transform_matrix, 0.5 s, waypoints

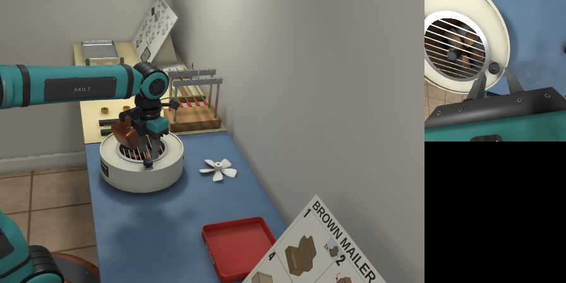R 353 230 139, 0 0 -100, 79 -61 0, 42. Camera 504 -803 837, 2 85 -53, 100 2 8
matrix: 0.610 0.792 0.004 0.353 0.792 -0.610 0.001 0.230 0.003 0.003 -1.000 0.139; gripper: 0.042

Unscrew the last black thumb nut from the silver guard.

matrix: 0.611 0.792 0.004 0.351 0.792 -0.611 0.002 0.232 0.004 0.002 -1.000 0.108
